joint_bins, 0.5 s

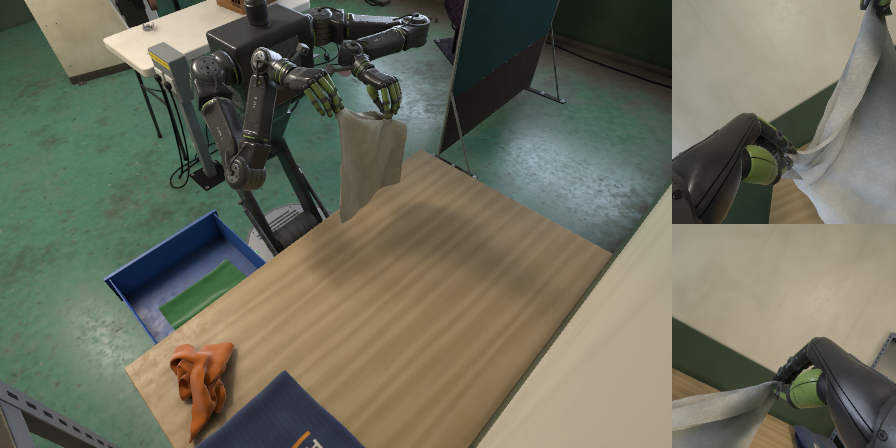R joints 59 19 -32 141 7 -106 44, 465 -101 1267, 72 14 -68, 69 -1 73, 0, tips 15 40 125, 22 53 127, 5 52 126, -13 47 122, -28 49 109. L joints 85 46 -83 142 18 -90 92, 463 99 1146, 58 -14 -80, -81 0 -58, 0, tips 15 -44 123, 26 -54 126, 5 -45 123, -12 -47 122, -28 -49 109. Torso joints 476. Base. Camera 1123 -691 1849, -50 43 -76, 69 72 -5

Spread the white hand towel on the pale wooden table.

119 128 128 130 131 121 130 0 128 128 128 128 128 128 128 128 128 128 128 128 128 128 128 115 128 120 129 110 128 132 0 128 128 128 128 128 128 128 128 128 128 128 128 128 128 128 128 128 128 128
